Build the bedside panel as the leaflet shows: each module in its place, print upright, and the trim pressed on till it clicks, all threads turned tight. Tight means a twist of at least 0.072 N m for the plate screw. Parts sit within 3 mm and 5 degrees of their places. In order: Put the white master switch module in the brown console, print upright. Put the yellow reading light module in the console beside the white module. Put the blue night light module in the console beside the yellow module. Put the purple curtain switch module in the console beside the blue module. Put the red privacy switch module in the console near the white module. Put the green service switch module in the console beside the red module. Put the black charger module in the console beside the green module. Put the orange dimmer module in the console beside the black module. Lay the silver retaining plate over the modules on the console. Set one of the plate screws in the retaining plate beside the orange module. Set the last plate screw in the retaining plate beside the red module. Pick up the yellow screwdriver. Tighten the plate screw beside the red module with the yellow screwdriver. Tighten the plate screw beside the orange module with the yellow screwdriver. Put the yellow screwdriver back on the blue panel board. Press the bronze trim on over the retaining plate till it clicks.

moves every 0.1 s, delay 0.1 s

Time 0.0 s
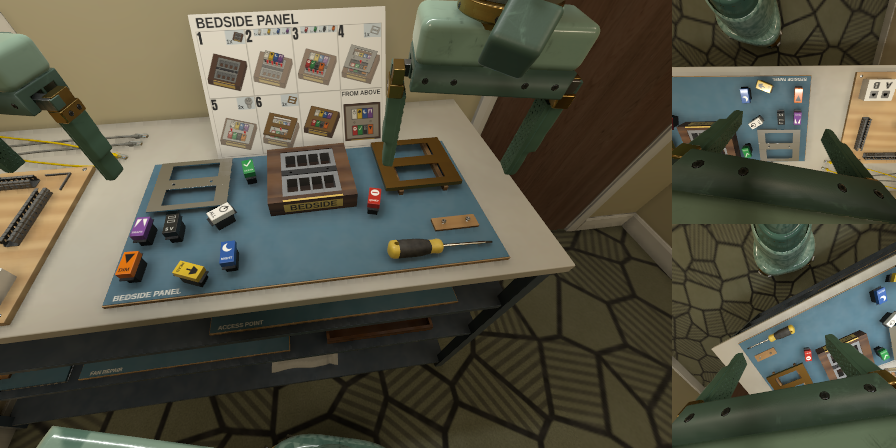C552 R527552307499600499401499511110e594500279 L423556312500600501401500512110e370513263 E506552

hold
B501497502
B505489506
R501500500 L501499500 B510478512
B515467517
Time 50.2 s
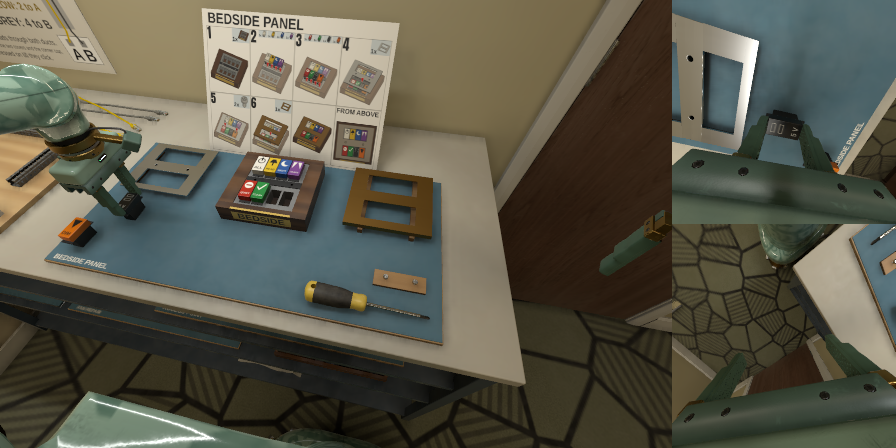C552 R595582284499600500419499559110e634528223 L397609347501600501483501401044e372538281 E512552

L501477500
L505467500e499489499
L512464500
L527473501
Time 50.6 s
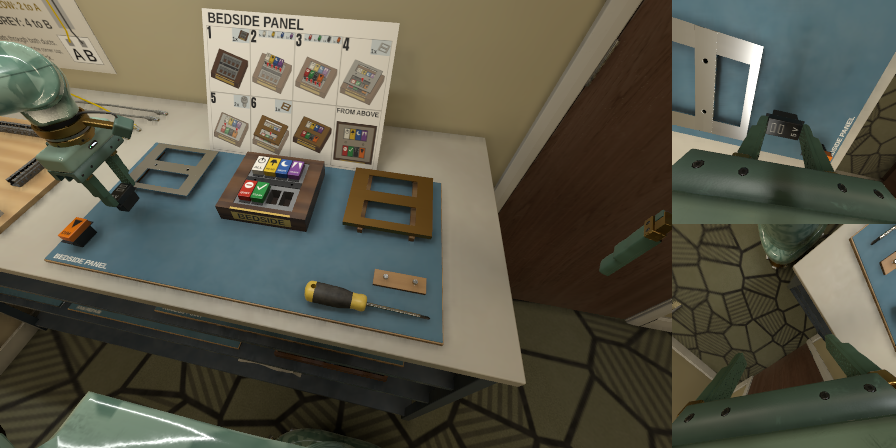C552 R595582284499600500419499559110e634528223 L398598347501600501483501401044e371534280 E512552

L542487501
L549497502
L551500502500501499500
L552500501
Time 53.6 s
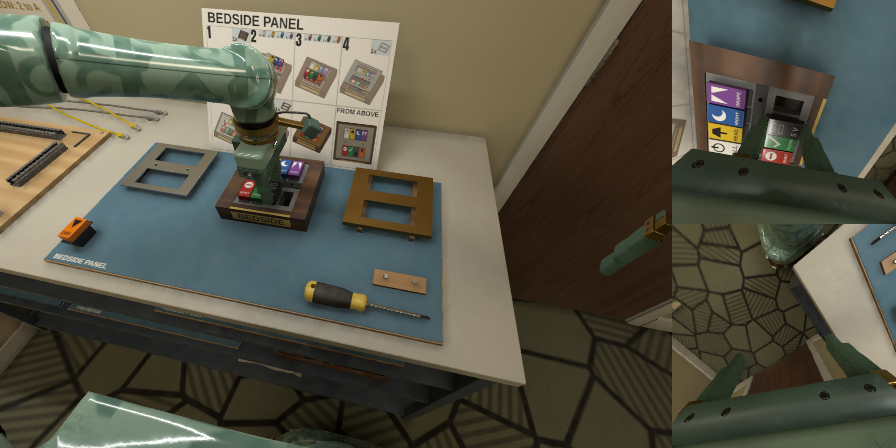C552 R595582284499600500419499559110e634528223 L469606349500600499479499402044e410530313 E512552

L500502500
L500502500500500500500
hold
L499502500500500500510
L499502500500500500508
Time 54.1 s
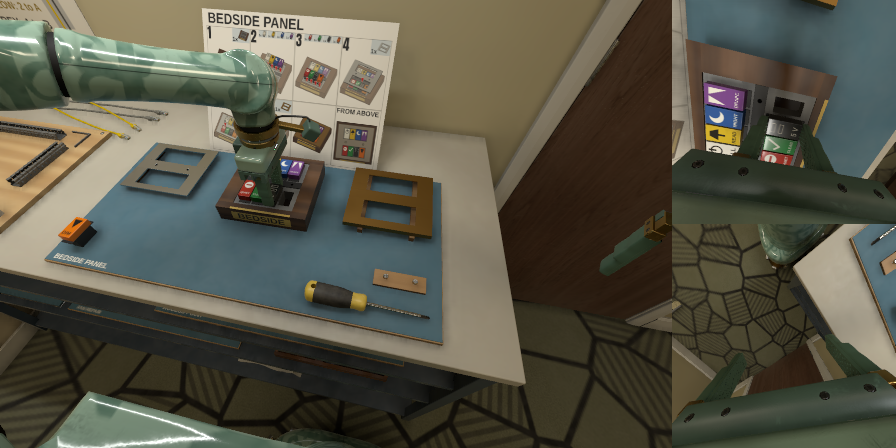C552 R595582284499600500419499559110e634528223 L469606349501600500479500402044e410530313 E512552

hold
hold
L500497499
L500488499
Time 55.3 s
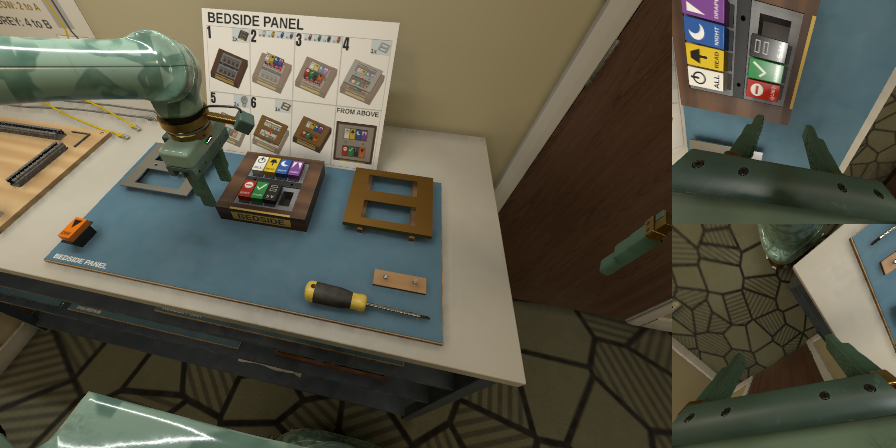C552 R595582284499600500419499559110e634528223 L440599343501600500478500402055e385529297 E512552

L449502488500501500503
L450502489
L450501489500501501500
L450501489
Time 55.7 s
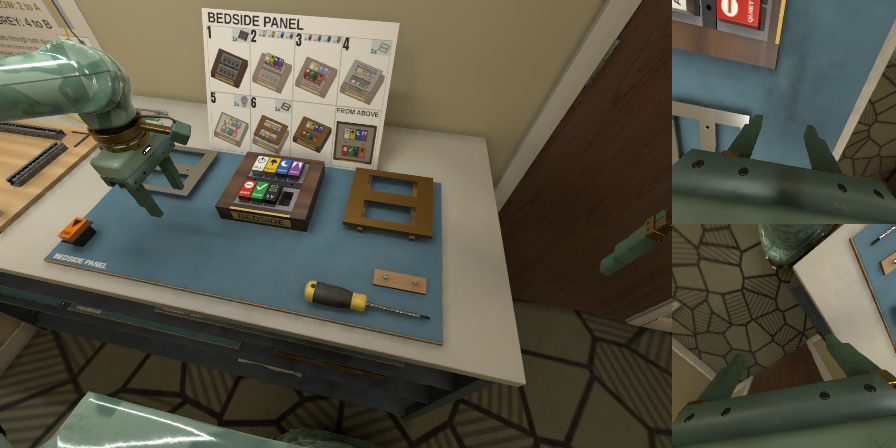C552 R595582284499600500419499559110e634528223 L418600339501600501476501403058e373534282 E512552

L450502489500501500500
L450502489
L451502489
L452501490
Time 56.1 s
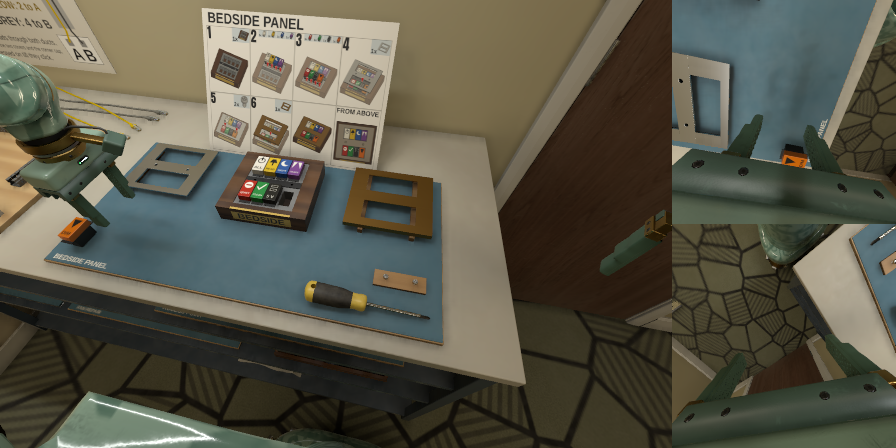C552 R595582284499600500419499559110e634528223 L399601335502600501476501403058e367538271 E512552

L455501490500501501500
L464501492
L475501494
L487501497
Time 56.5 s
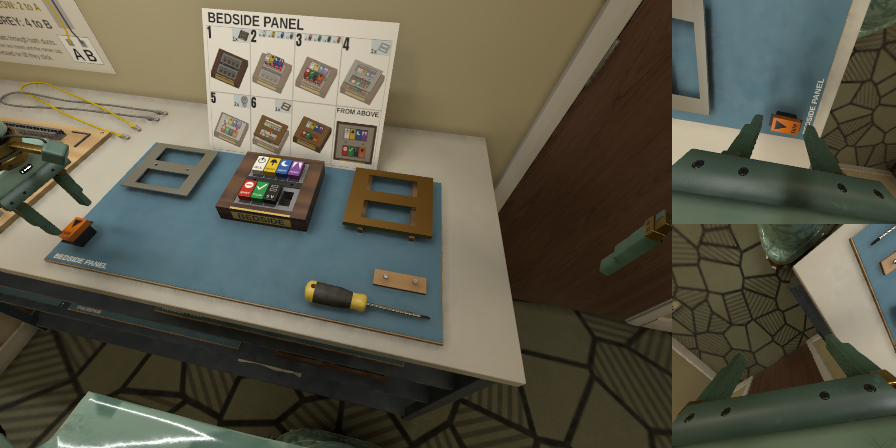C552 R595582284499600500419499559110e634528223 L380601331501600501475501403058e363541260 E512552

L496500499500500500500
hold
hold
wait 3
L501499501
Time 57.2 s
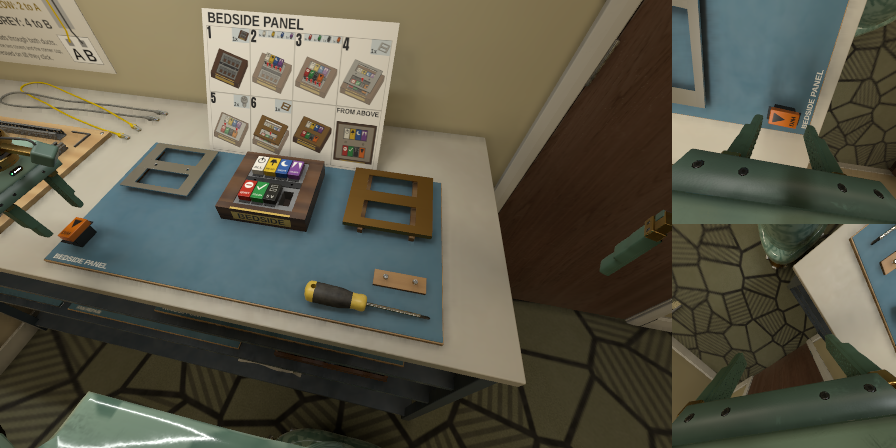C552 R595582284499600500419499559110e634528223 L379601331501600501475501403058e363541260 E512552

hold
L500500500
hold
hold
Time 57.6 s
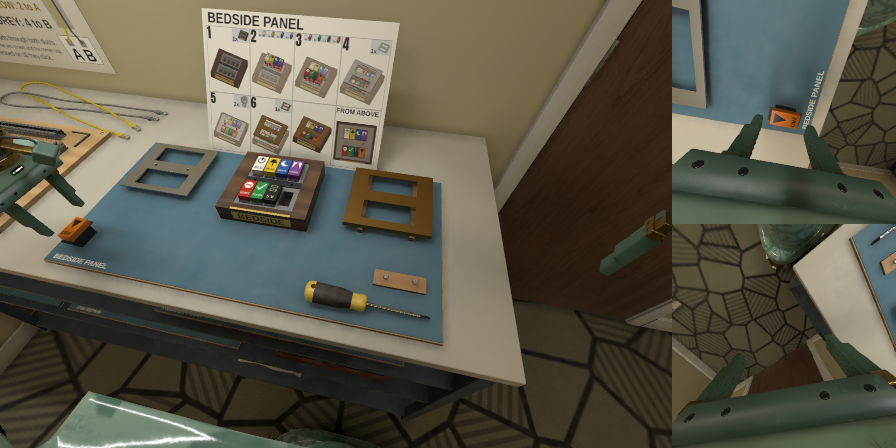C552 R595582284499600500419499559110e634528223 L379601331501600501475501403058e363541260 E512552

L499508499
L498517499
L498519499
L499516499
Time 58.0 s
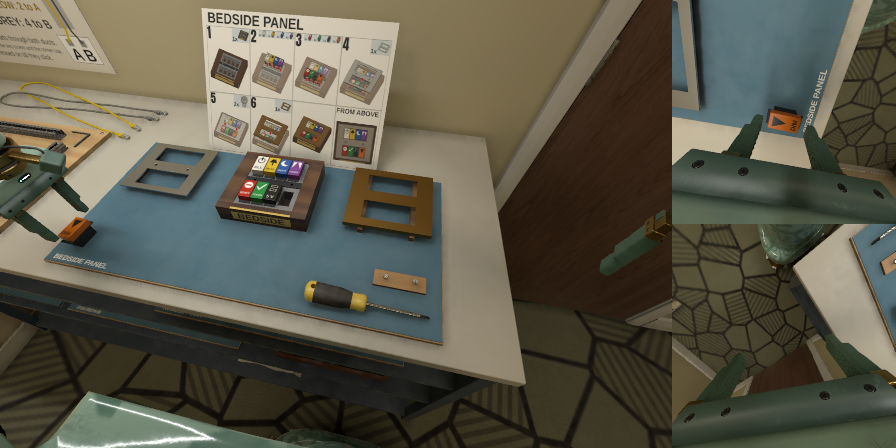C552 R595582284499600500419499559110e634528223 L379607331501600501475501403058e363541260 E512552

L500509499
hold
L500500500
L500500500500500500481
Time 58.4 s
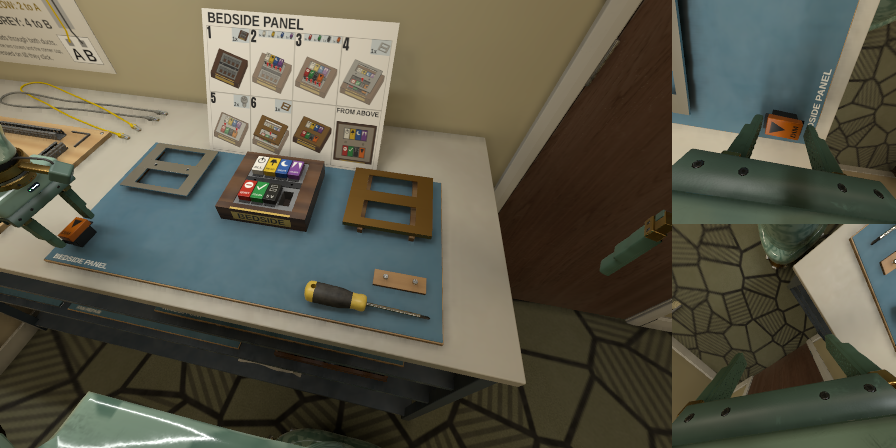C552 R595582284499600500419499559110e634528223 L378610331501600501475501403058e363541261 E512552

hold
hold
L500499500500500500492
L500497500
L500488500
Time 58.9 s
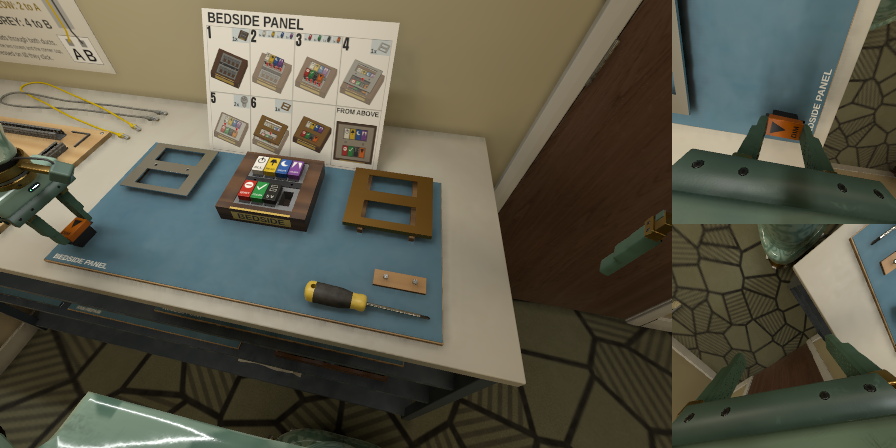C552 R595582284499600500419499559110e634528223 L379610331501600501475501403044e363541261 E512552

L501476500
L505466500
L512463502
L528473505
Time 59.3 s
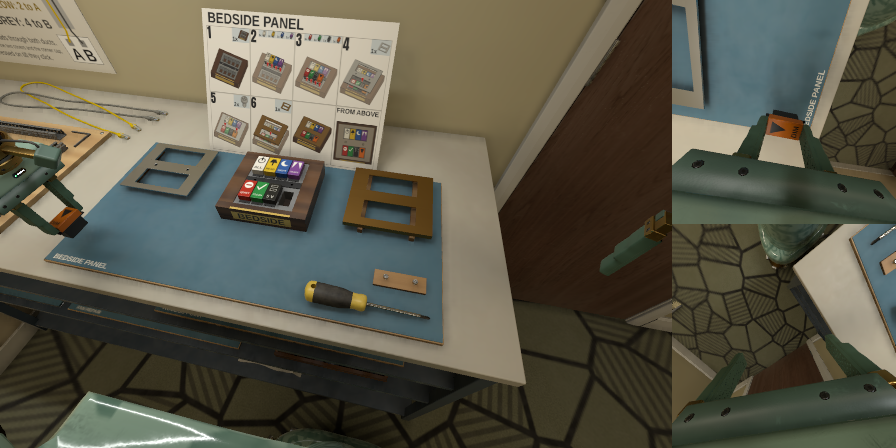C552 R595582284499600500419499559110e634528223 L379600331501600501475501403044e363541260 E512552

L543487508499499500500
L550496509
Re499500500 L551500509e510489528
L552501509500499500500e512487530
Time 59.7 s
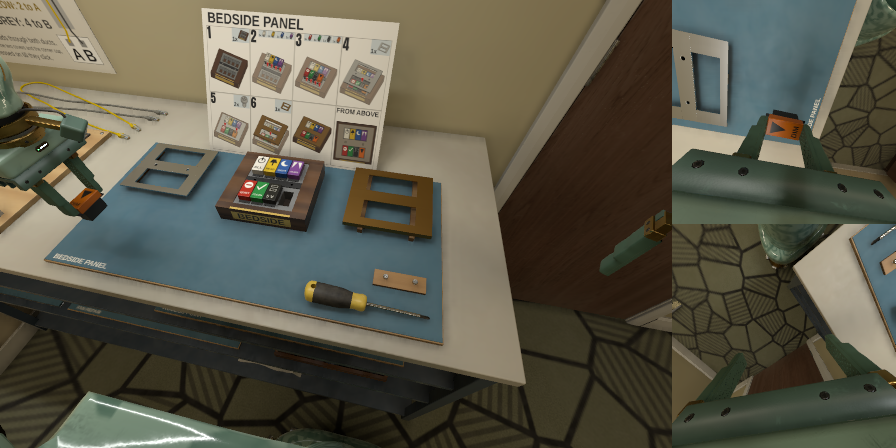C552 R595582284499600500419500559110e634528223 L395593334501600500476500403044e366538268 E512552

L552500509e515487532
Re500499500 L552500509501499499500e518489533
L552499510
L552500509
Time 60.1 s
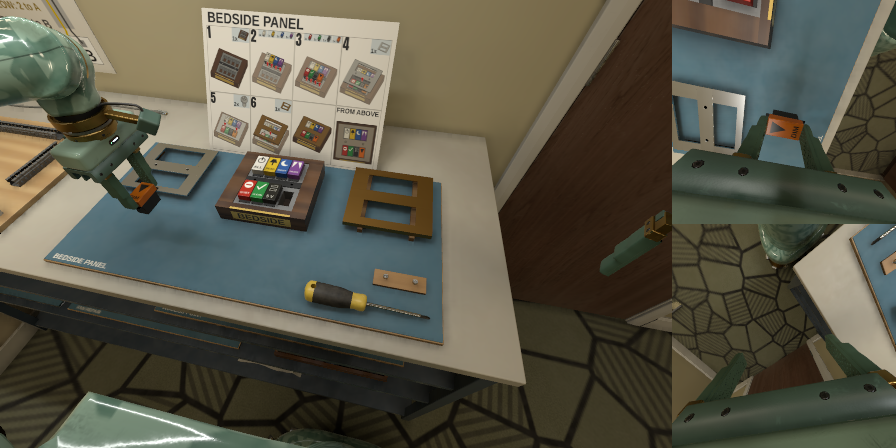C552 R595582284499600500419499559110e634528223 L418593338500600500477500403044e372533281 E512552

L551501509500499500500
L552501510
L552500510
L551500509501499499500
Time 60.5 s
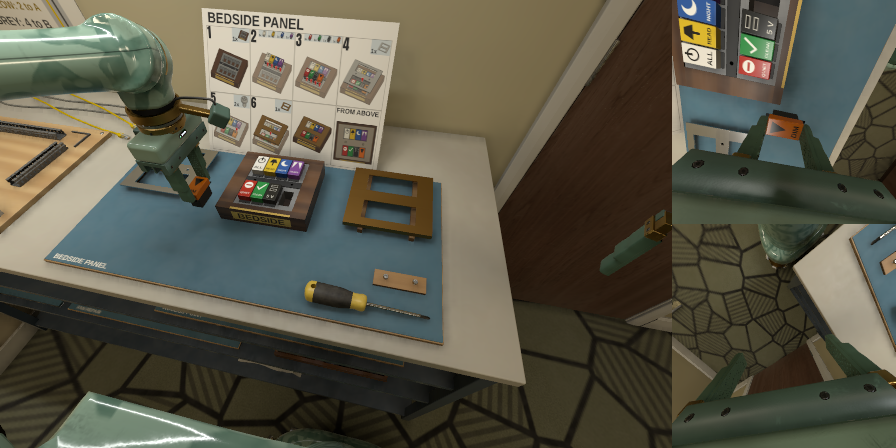C552 R595582284499600500419500559110e634528223 L444594342500600500478500402044e389527300 E512552

L551500509
L550500509
L547500509
L538500507501499499500
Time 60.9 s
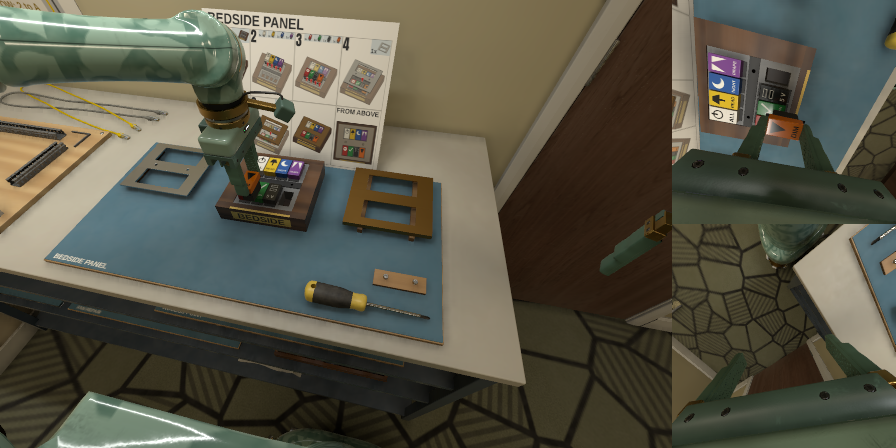C552 R595582284499600500419500559110e634528223 L466594346501600500479500402044e406526310 E512552

L526500505
L514499503
L504499501500500500500
hold
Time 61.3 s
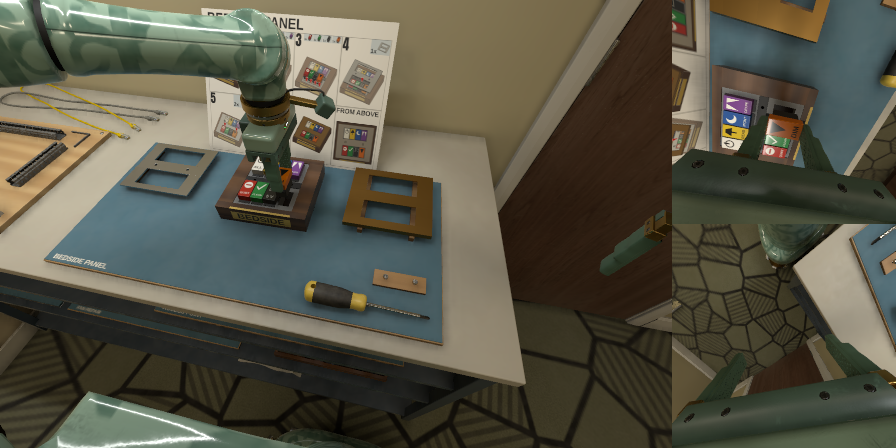C552 R595582284499600500419499559110e634528223 L476594348501600501480501402044e412526313 E512552

hold
hold
L500499499
L500503499
L499509499
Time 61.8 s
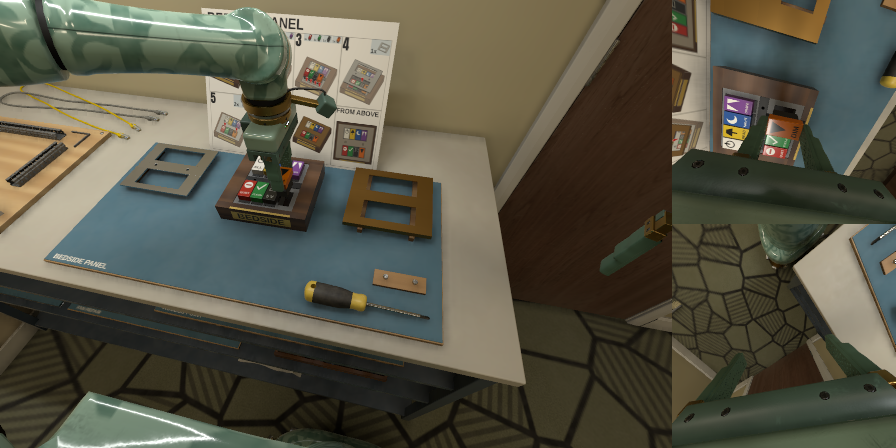C552 R595582284499600500419499559110e634528223 L476595348501600500480501402044e413526313 E512552

L499513499
L499513499
L499512499
L500513500
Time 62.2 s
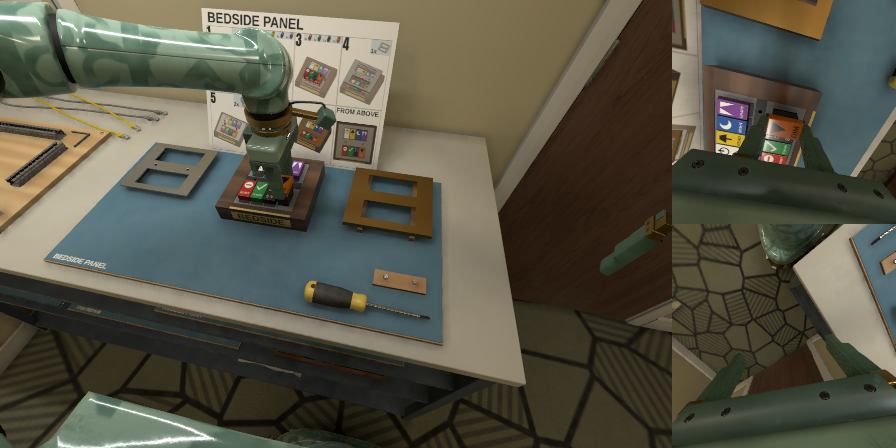C552 R595582284499600500419499559110e634528223 L475601347501600500480501402044e413529314 E512552

L500514500
L500514500
L500510499
L500505499
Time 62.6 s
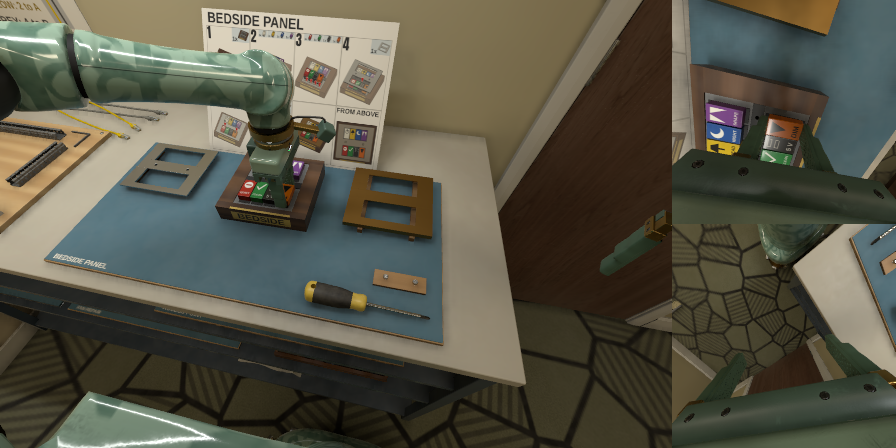C552 R595582284499600500419499559110e634528223 L475606348501600500480500402044e413531314 E512552

hold
hold
L500501499500500500510
L500501499500500500508
L500498500
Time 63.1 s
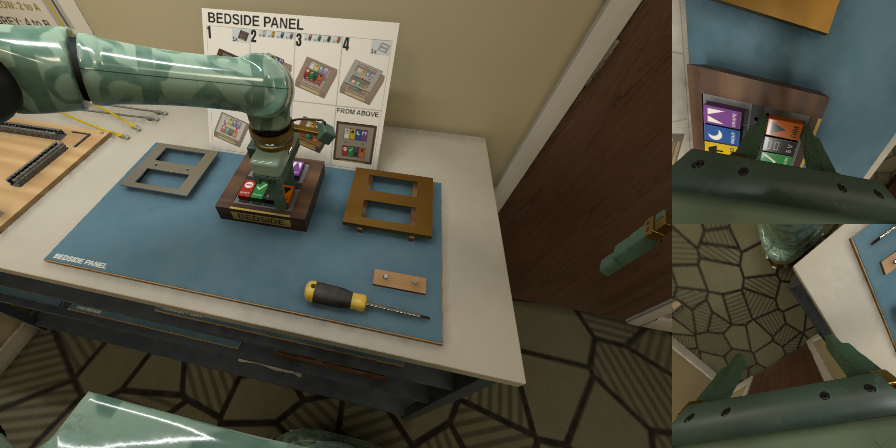C552 R595582284499600500419499559110e634528223 L475607348501600500480500402054e413532314 E512552

L500488500
L497478501
L483478507
L468484513
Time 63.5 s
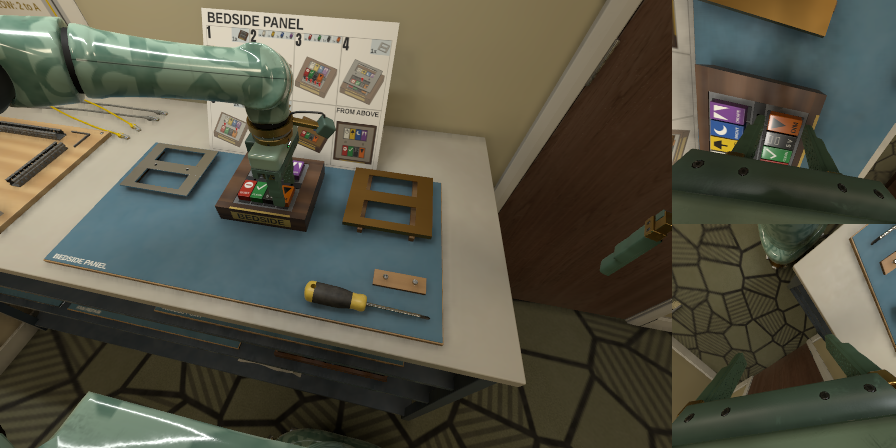C552 R595582284499600500419499559110e634528223 L474601348501600500480501402052e411529313 E512552

L457491518500501500500
L453495520500501500497
L452497520
L452498520
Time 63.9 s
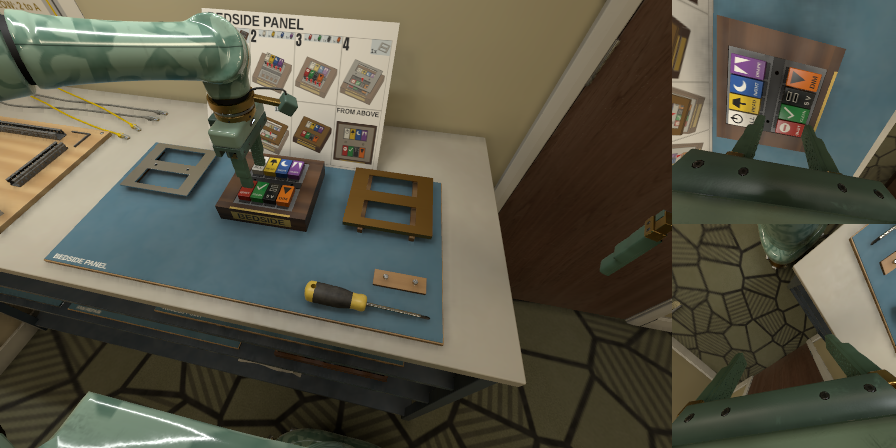C552 R595582284499600500419499559110e634528223 L456597356502600500479501402049e400530308 E512552

L452498520
L452498520
L453498520
L455500519501501501497
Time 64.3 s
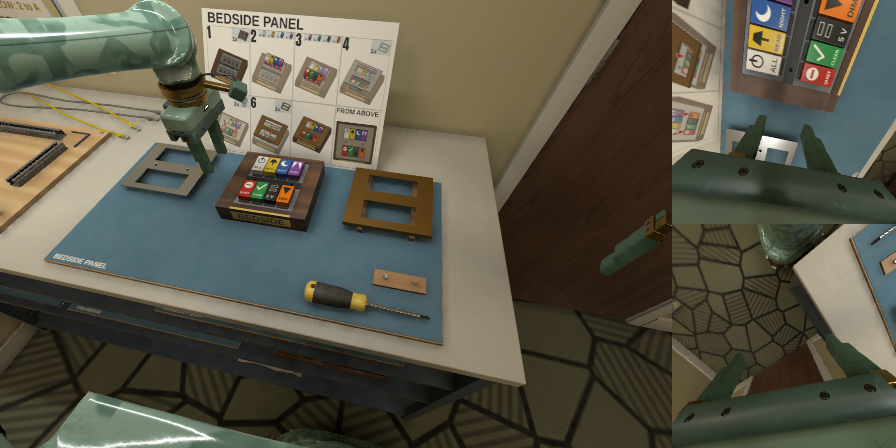C552 R595582284499600500419499559110e634528223 L438596364502600500479501402049e396532305 E512552

L457504518
L459508517
L463512515
L467515514
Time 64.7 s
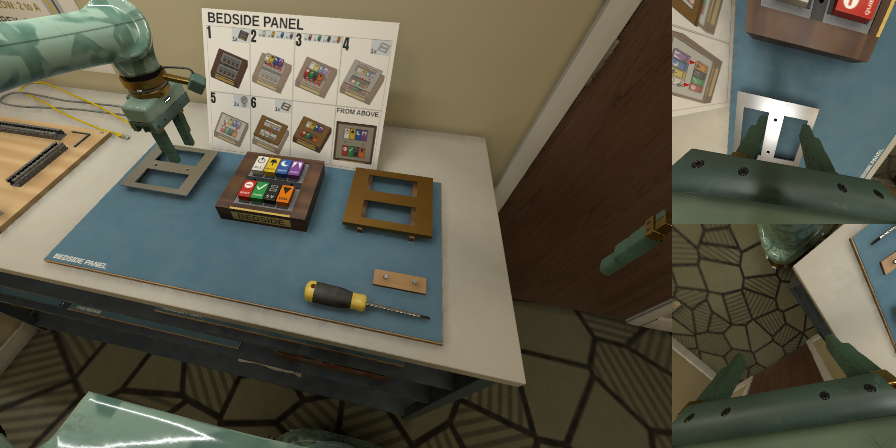C552 R595582284499600500419499559110e634528223 L417599374501600501478501402046e394536305 E512552

L474514511
L481512508
L490507505
hold
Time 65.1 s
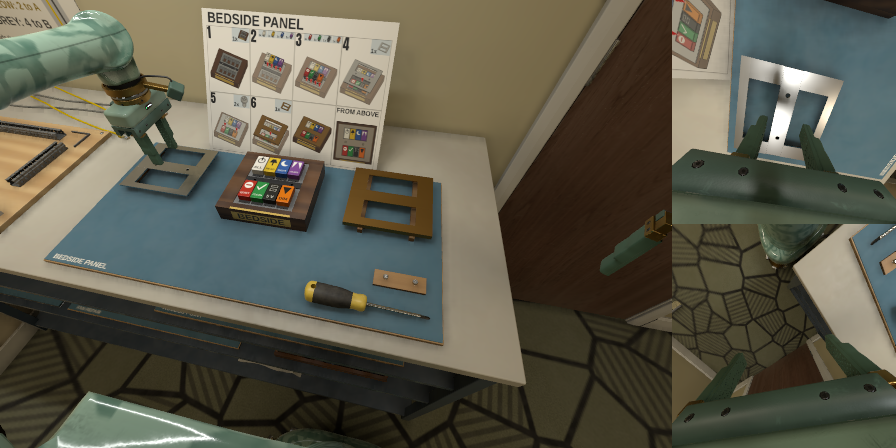C552 R595582284499600500419499559110e634528223 L406605378501600501478501402046e397540306 E512552

hold
hold
L500506499499500500500
L500512499
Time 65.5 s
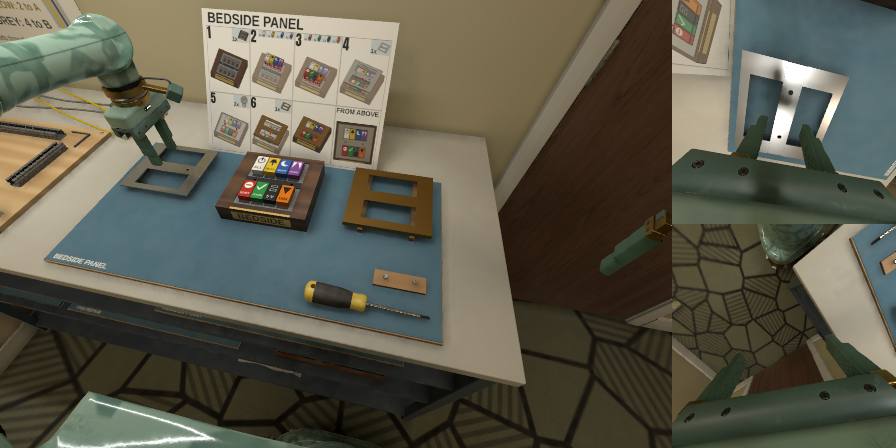C552 R595582284499600500419499559110e634528223 L406605378501600501478501402046e397540307 E512552

L501514499
L501513500e503503502
L500512499
L500509499
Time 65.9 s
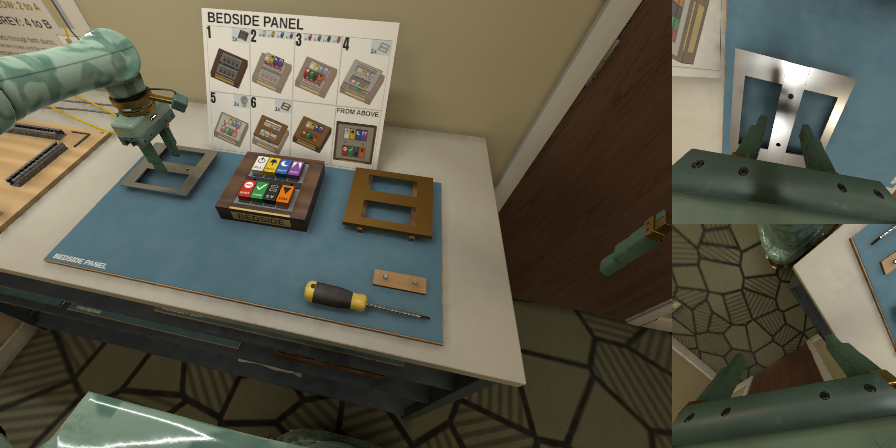C552 R595582284499600500419499559110e634528223 L406611378501600500478500402046e398542307 E512552

L500505499
L500501500
hold
L500499500500500500476
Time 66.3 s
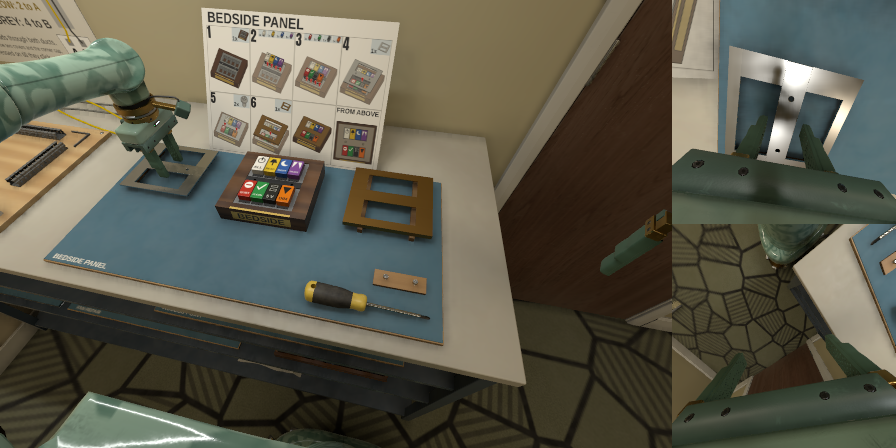C552 R595582284499600500419499559110e634528223 L406613378501600500478500402046e399543308 E512552

hold
hold
L500500499
L500494499
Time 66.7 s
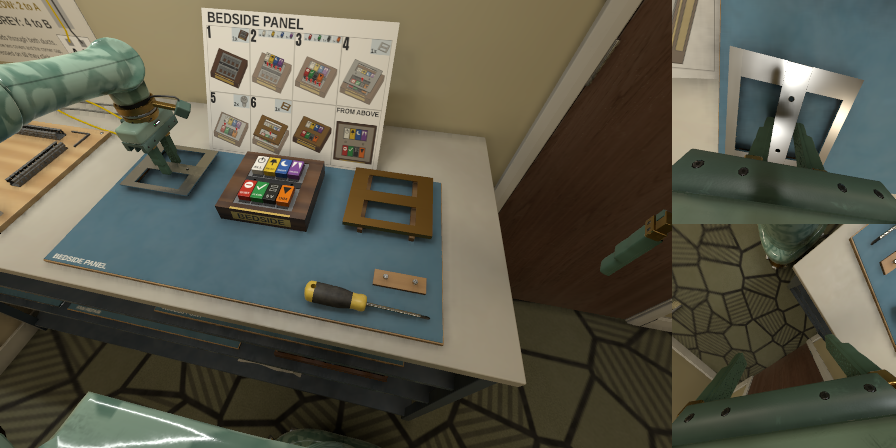C552 R595582284499600500419499559110e634528223 L406613378501600500478500402028e399543308 E512552

L500483499
L501473500500500500490
L502467499
L510470497
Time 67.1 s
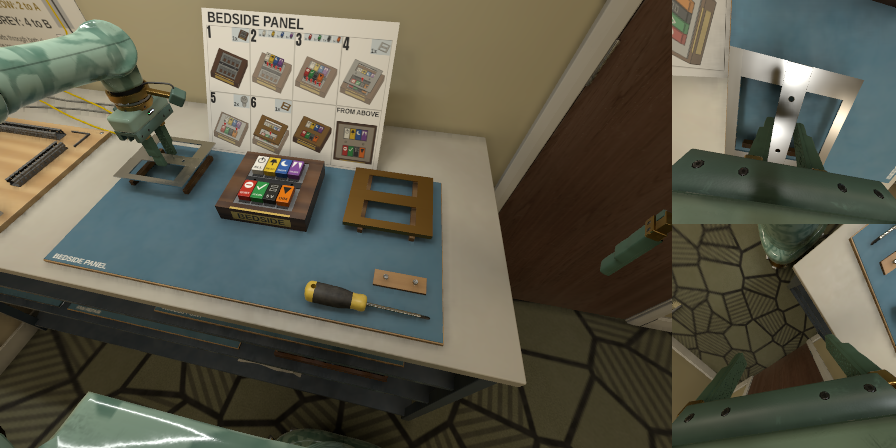C552 R595582284499600500419499559110e634528223 L407603378501600500478500402028e397538307 E512552

L524479492
L536488489
L542495487
L544500486500499499500e504493503
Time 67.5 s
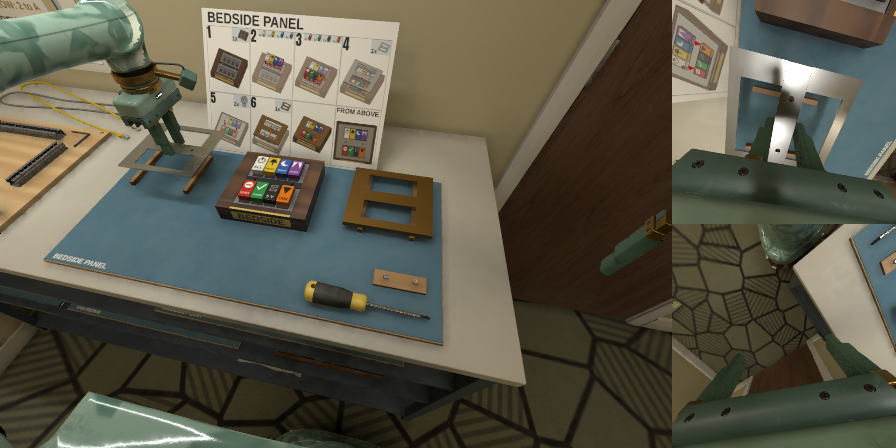C552 R595582284499600500419499559110e634528223 L420597374500600500478500402028e396534306 E512552

L545501486e506492503
L546501486
L545501486
L545501486500500500500
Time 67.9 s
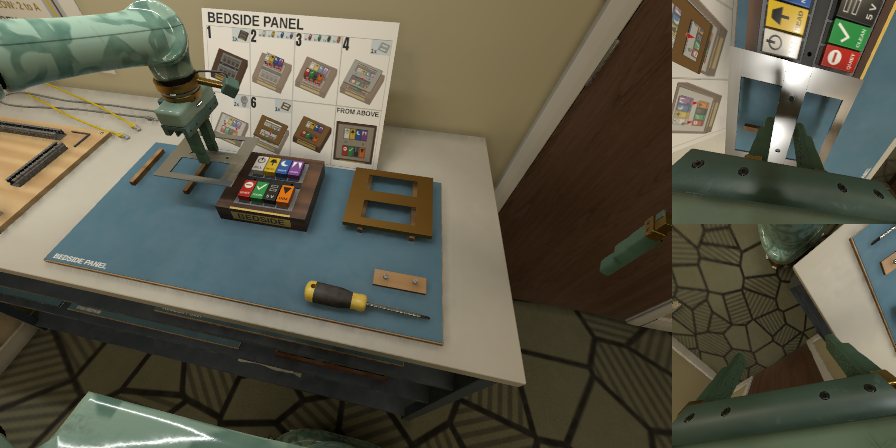C552 R595582284499600500419500559110e634528223 L440598368501600500479500402028e400532308 E512552

L545501486
L544501486
L543501487
L538500489501499499500
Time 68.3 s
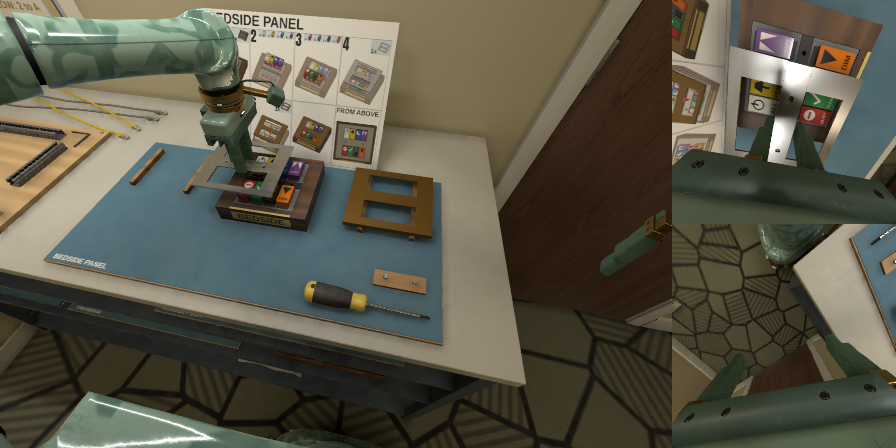C552 R595582284499600500419500559110e634528223 L457599362501600500479500402028e405531311 E512552

L530500491
L518500494
L507500497
L501499499
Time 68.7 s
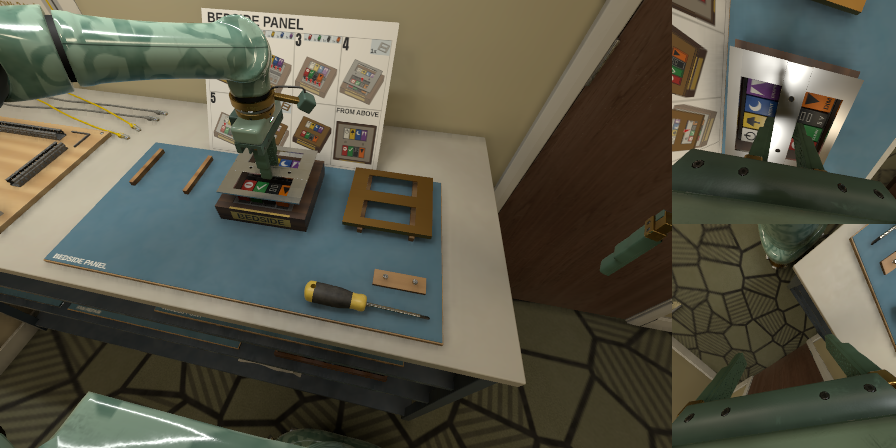C552 R595582284499600500419499559110e634528223 L468599359501600501480501402028e412530313 E512552

hold
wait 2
L499504499499500501500
L499508499
L500510499
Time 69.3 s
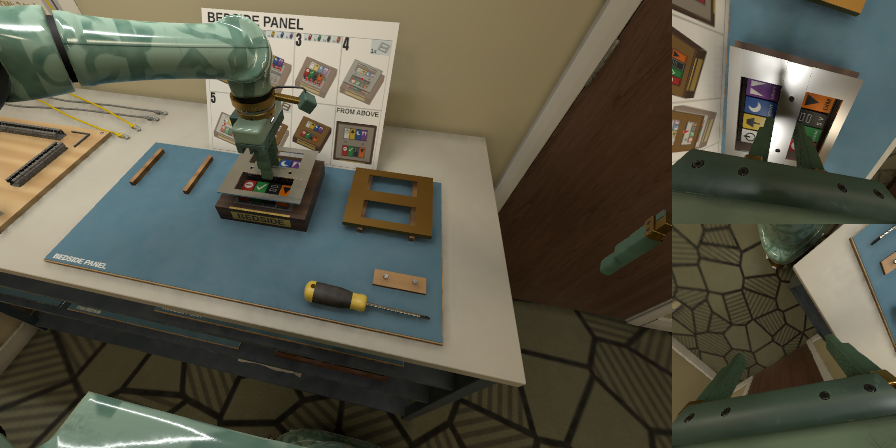C552 R595582284499600500419499559110e634528223 L468601359501600500480500402028e413531314 E512552

L500508499
L500504500
hold
hold
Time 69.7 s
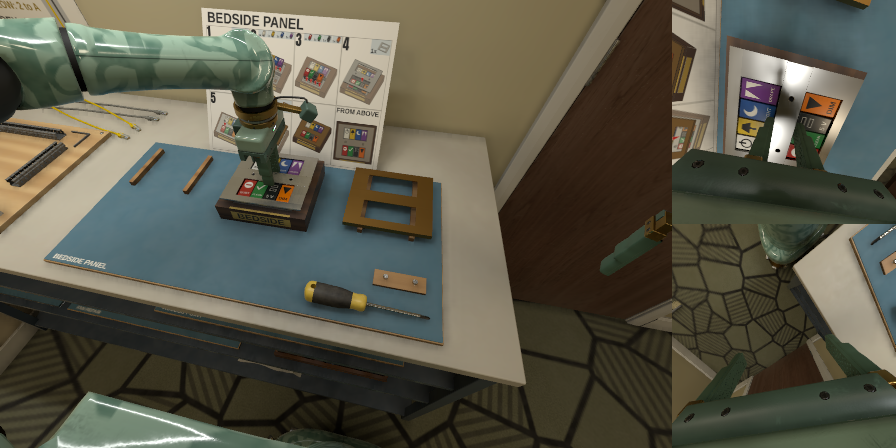C552 R595582284499600500419499559110e634528223 L468604359501600500480500402028e413532314 E512552

L500500499500500500510
L500500499500500500505
hold
hold
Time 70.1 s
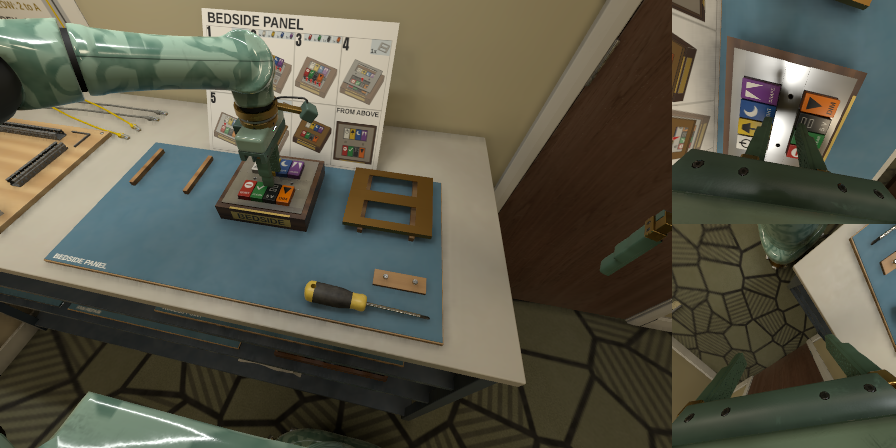C552 R595582284499600500419499559110e634528223 L468604359501600500480500402033e413532314 E512552

L500498500
L500489499500501500500
L503480497500503500500
L516483487500513500500
L529491476500523500503
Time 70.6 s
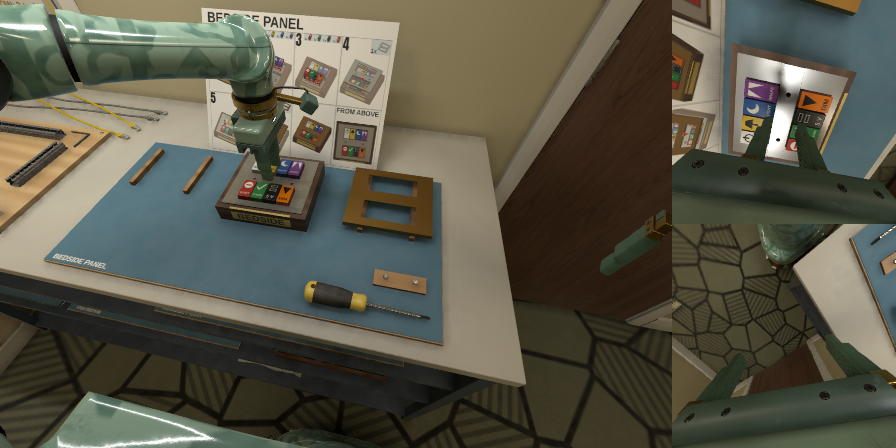C552 R595582284499600500419499559110e634528223 L471598357501600500472500404033e413529314 E512552

L536498471500529500500
L539501469500531500505
L539504468500531500500
L539504468500531500500
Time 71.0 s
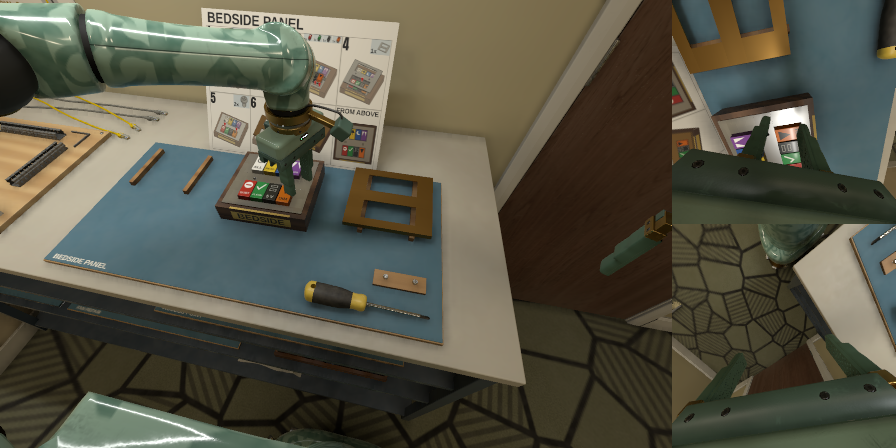C552 R595582284499600500419499559110e634528223 L487598343500600501433501426038e421530316 E512552

L539504468500531500500
L539503468500531499503
L539504468500531499500
L539504468500531500500
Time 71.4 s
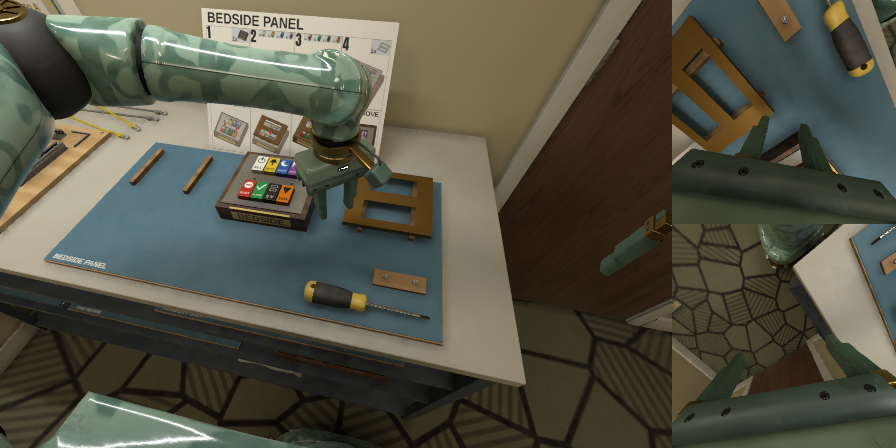C552 R595582284499600500419499559110e634528223 L502600331501600501408501460041e429532318 E512552

L538504469500530500500
L538504469500529500503
L536506471500525500500
L532509473500519500500
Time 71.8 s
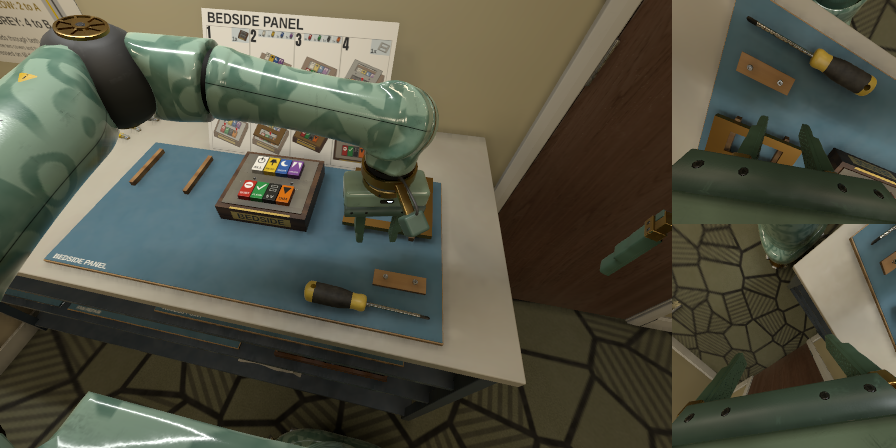C552 R595582284499600500419500559110e634528223 L520602316500600501400500507044e448536318 E512552

L529512476500512499500
L525513480500507499500
L520513483
L515511487
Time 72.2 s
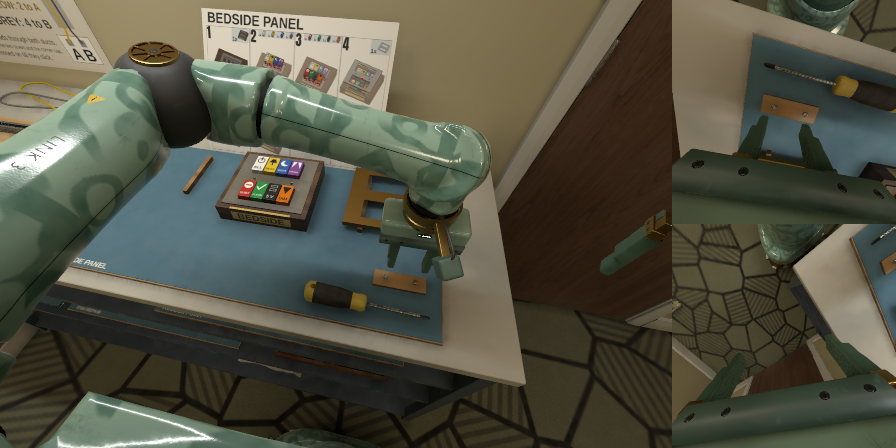C552 R595582284499600500419499559110e634528223 L531608307501600501402501520044e460540316 E512552

L508506493
L502501498
hold
hold
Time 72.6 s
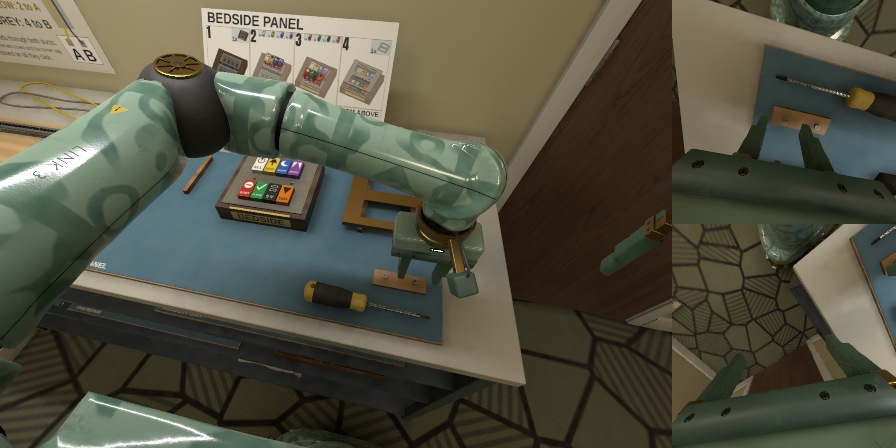C552 R595582284499600500419499559110e634528223 L533610305501600501402501520044e462541315 E512552

hold
hold
L499505499500500500484
L499510498500500500480
L500510498
